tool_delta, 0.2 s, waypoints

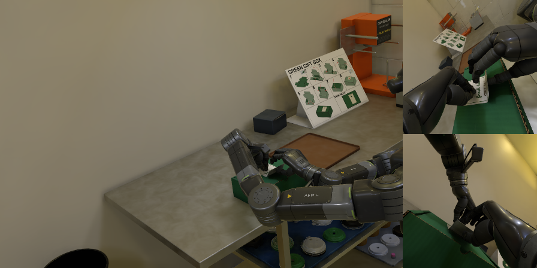R 151 797 1541, -53 44 73, -31 -90 32, 21, tips 15 27 124, 21 63 125, 4 63 125, -12 64 122, -27 66 109. L 110 820 1577, 12 98 18, -56 22 -80, 0, tips 12 -46 122, 21 -48 125, 4 -51 125, -12 -51 122, -28 -53 109. Base. Camera 914, -6 38 92, 99 14 0

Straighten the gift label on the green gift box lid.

R500498497500500500502t500497501i500501501m500500500r500500500l500500500 L501503509499501500500t505487495i499507497m500504498r500500500l500500500 B500500500
